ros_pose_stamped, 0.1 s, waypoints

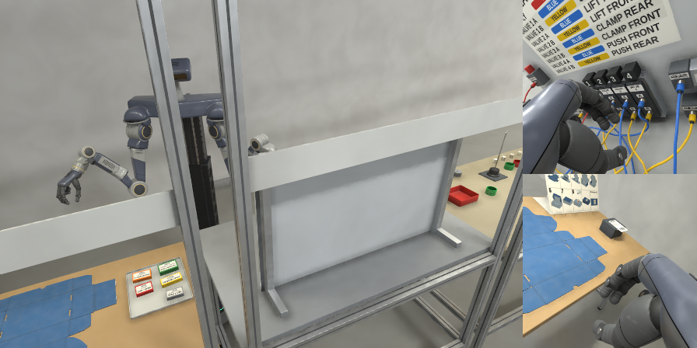R 410 -453 1102, 32 8 -94, 78 -60 21, 28, tips 15 25 124, 24 68 125, 6 68 125, -10 40 66, -21 39 59. L 352 547 1138, 27 22 -94, -44 -84 -32, 28, tips 15 -26 125, 24 -68 125, 6 -68 125, -10 -40 66, -21 -39 59. Base. Camera 1693 519 1917, -88 -6 -48, -5 100 -5
right_pose: {position: {x: 0.4104, y: -0.4531, z: 1.1016}, orientation: {x: 0.878, y: 0.448, z: 0.164, w: 0.037}}
right_gripper: {position: 0.0275}
right_thumb: {thumb_x: 0.0149, thumb_y: 0.0254, thumb_z: 0.1243}
right_index: {index_x: 0.0236, index_y: 0.0680, index_z: 0.1252}
right_middle: {middle_x: 0.0064, middle_y: 0.0679, middle_z: 0.1253}
right_ring: {ring_x: -0.0096, ring_y: 0.0397, ring_z: 0.0663}
right_little: {little_x: -0.0212, little_y: 0.0393, little_z: 0.0593}
left_pose: {position: {x: 0.3522, y: 0.5467, z: 1.1382}, orientation: {x: -0.953, y: 0.244, z: -0.107, w: 0.142}}
left_gripper: {position: 0.0276}
left_thumb: {thumb_x: 0.0151, thumb_y: -0.0255, thumb_z: 0.1245}
left_index: {index_x: 0.0240, index_y: -0.0681, index_z: 0.1255}
left_middle: {middle_x: 0.0063, middle_y: -0.0681, middle_z: 0.1250}
left_ring: {ring_x: -0.0101, ring_y: -0.0399, ring_z: 0.0660}
left_little: {little_x: -0.0214, little_y: -0.0394, little_z: 0.0594}
base: {forward: 0.0000, left: 0.0000, turn_left: 0.000}

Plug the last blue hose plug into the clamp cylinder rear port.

right_pose: {position: {x: 0.4106, y: -0.4526, z: 1.1017}, orientation: {x: 0.881, y: 0.443, z: 0.161, w: 0.035}}
right_gripper: {position: 0.0274}
right_thumb: {thumb_x: 0.0149, thumb_y: 0.0252, thumb_z: 0.1245}
right_index: {index_x: 0.0236, index_y: 0.0681, index_z: 0.1252}
right_middle: {middle_x: 0.0064, middle_y: 0.0678, middle_z: 0.1253}
right_ring: {ring_x: -0.0097, ring_y: 0.0397, ring_z: 0.0664}
right_little: {little_x: -0.0210, little_y: 0.0392, little_z: 0.0593}
left_pose: {position: {x: 0.3288, y: 0.5394, z: 1.1409}, orientation: {x: -0.924, y: 0.319, z: -0.111, w: 0.180}}
left_thumb: {thumb_x: 0.0148, thumb_y: -0.0248, thumb_z: 0.1245}
left_index: {index_x: 0.0243, index_y: -0.0683, index_z: 0.1251}
left_middle: {middle_x: 0.0061, middle_y: -0.0695, middle_z: 0.1251}
left_ring: {ring_x: -0.0103, ring_y: -0.0400, ring_z: 0.0657}
left_little: {little_x: -0.0211, little_y: -0.0388, little_z: 0.0587}
